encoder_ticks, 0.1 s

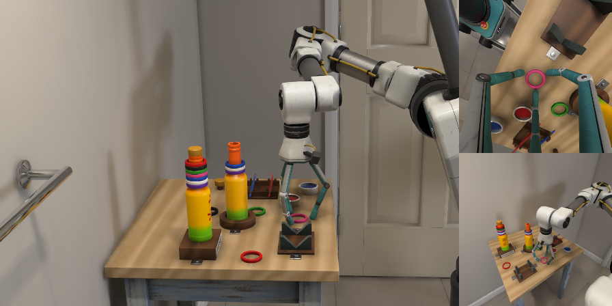R joints 128 34 -100 141 102 -78 99, 444 -32 12, 0 0 -100, 100 9 0, 55, tips 0 -34 200, 29 17 199, -30 17 199. Torso joints 137. Camera 337 1419 636, 17 -94 -30, -98 -17 -5
3502,2436,909,3648,3204,1155,3171,55,0,-34,200,29,17,199,-30,17,199,137

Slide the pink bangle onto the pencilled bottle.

3501,2436,908,3648,3201,1157,3172,49,0,-29,199,25,15,199,-26,15,199,137
